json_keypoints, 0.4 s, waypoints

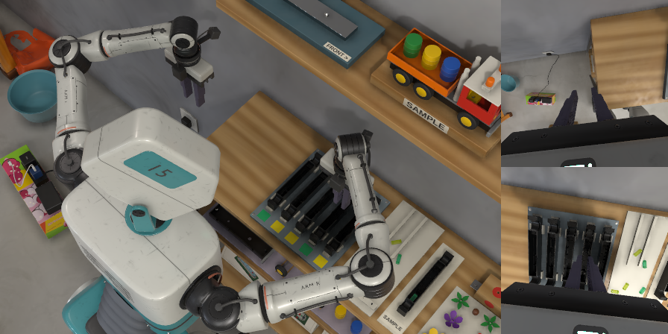R 500 -190 73, 1 0 -100, 3 -100 0, 14. L 438 281 132, 0 -1 -100, 3 -100 1, 35. Base. Camera -254 -656 1734, 35 37 -86, 70 -71 -2
{"right": {"points": [499.0, -190.0, 192.6, 499.8, -173.5, 72.6, 500.9, -207.1, 72.7]}, "left": {"points": [438.1, 281.7, 252.3, 439.0, 253.9, 132.4, 437.2, 308.3, 132.1]}, "base": [0.0, 0.0, 0.000]}

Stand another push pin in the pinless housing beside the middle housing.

{"right": {"points": [389.3, -288.8, 190.3, 391.6, -271.9, 70.3, 392.7, -305.4, 70.3]}, "left": {"points": [438.1, 281.8, 252.1, 439.1, 254.0, 132.3, 437.3, 308.5, 132.0]}, "base": [0.3, 0.1, 0.000]}
